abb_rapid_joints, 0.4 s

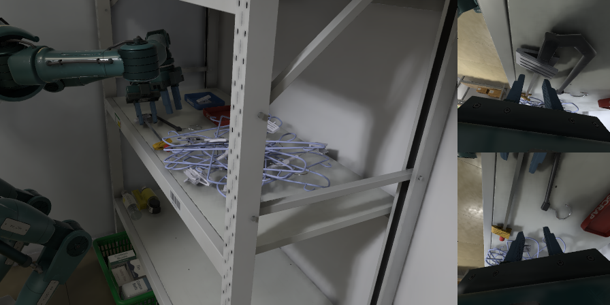R joints 99 56 -98 103 -98 97 -57, 472 -322 94, 7 -25 -97, 97 22 1, 38. L joints 58 -16 -48 54 66 -86 -59, 455 -209 24, -24 -57 -79, 92 -38 0, 37. Torso joints 244. Base. Camera -322 -1239 507, 69 59 -42, 67 -75 5
T_ROB_R: MoveAbsJ [99.4,55.8,-97.5,103.0,-97.6,97.0,-56.8], vmax, fine, tool0;
T_ROB_R: g_MoveTo 38.4;
T_ROB_L: MoveAbsJ [58.3,-16.3,-47.5,54.2,66.5,-86.0,-59.1], vmax, fine, tool0;
T_ROB_L: g_MoveTo 36.6;
Set_torso [243.9];
Set_base [0.0,0.0,0.0];

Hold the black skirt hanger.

T_ROB_L: MoveAbsJ [58.0,-16.4,-47.7,53.9,66.3,-85.6,-59.5], vmax, fine, tool0;
T_ROB_L: g_MoveTo 35.6;
Set_base [-0.2,-0.2,0.0];
